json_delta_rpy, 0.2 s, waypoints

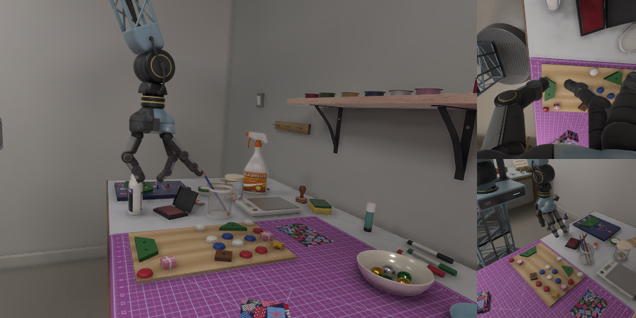R 507 100 168, 0 0 -100, 100 -7 0, 28, tips 0 -27 176, 30 124 158, 0 25 178, -30 124 158. Camera 329 -695 344, 48 86 -15, 88 -48 7

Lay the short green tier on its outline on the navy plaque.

{"arm": {"position": {"x": -12.2, "y": -46.9, "z": -37.1}, "rotation": {"roll": 0.0, "pitch": 0.0, "yaw": -0.5}, "thumb": {"thumb_x": 0.0, "thumb_y": 0.1, "thumb_z": 0.1}, "index": {"index_x": 0.0, "index_y": 0.7, "index_z": -0.4}, "middle": {"middle_x": 0.0, "middle_y": 0.1, "middle_z": -0.1}, "ring": {"ring_x": 0.0, "ring_y": 0.7, "ring_z": -0.4}}}
